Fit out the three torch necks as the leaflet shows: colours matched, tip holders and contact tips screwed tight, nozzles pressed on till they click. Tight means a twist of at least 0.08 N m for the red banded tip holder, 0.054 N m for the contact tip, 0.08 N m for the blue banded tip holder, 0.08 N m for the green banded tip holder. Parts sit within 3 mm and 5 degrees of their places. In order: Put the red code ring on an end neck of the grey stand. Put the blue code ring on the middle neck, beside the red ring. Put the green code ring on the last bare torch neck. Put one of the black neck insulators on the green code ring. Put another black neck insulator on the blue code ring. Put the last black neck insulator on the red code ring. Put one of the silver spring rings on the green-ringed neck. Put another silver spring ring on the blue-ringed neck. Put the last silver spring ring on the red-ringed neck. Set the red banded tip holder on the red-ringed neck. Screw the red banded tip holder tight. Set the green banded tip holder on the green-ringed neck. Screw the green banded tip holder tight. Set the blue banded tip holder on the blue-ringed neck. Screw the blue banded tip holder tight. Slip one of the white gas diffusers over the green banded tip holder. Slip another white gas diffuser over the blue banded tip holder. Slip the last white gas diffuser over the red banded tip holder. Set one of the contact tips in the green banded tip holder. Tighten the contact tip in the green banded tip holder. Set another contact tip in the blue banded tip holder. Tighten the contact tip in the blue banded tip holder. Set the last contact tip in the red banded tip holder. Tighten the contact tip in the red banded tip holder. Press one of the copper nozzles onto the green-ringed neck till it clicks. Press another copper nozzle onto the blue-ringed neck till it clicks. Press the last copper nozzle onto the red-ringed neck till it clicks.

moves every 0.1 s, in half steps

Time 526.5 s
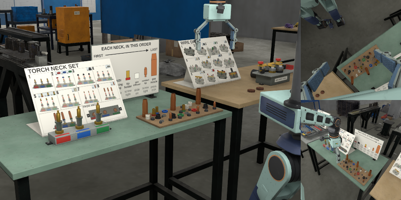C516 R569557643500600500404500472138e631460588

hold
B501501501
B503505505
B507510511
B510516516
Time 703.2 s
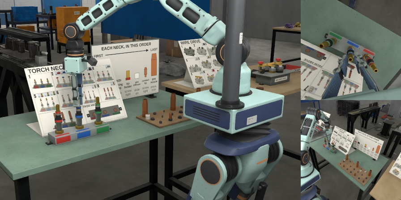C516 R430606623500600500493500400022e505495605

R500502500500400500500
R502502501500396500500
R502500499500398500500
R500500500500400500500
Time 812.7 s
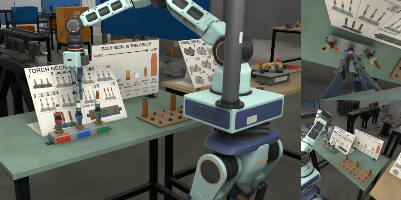C516 R430600623500600500532500595011e512501627

hold
hold
hold
hold
R501500502500546500500
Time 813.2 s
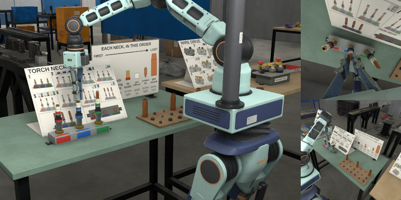C516 R430600623500600500532500595011e512501627

R501500502500592500500
R501500502502610499500
R499498502502610499500
R501498502502612499500
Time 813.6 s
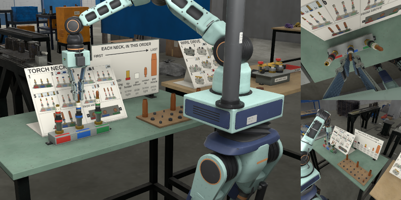C516 R430600623500600499587501549011e511498622

R501498502502612499500
R501498502502612499500
R501498502502608499500
R501498502502610499500
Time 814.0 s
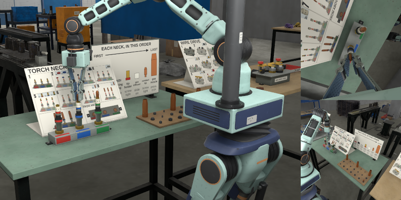C516 R430600623499600500595501468011e510495616

R501498502500610500500
R501498502500612500500
R501498502500608500500
R502498499502610499500
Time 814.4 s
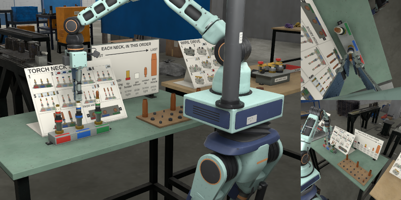C516 R430601623499600500541500409011e508493610

R502498499502610499500
R502496499500610500500
R502496499500610500500
R501496498500608500500
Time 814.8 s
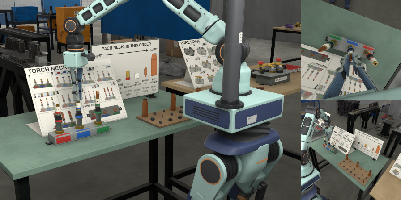C516 R430601623499600500460500408011e507492604

R501496498500610500500
R501496496500610500500
R501496496500610500500
R499496496498610501500
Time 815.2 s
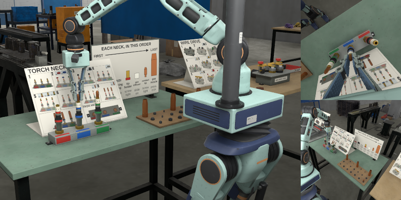C516 R430601624500600500405500468011e505493598

R498496494498608501500
R498496494500606500500
R498496494501608502500
R498496494501608502500
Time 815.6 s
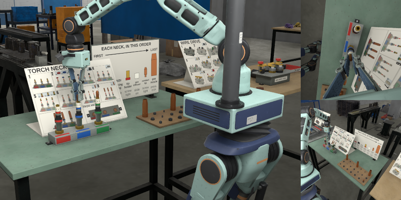C516 R430601623500600500412500548011e503493592

R497496497500602500500
R499496496500564500500
R499496498500524500500
hold
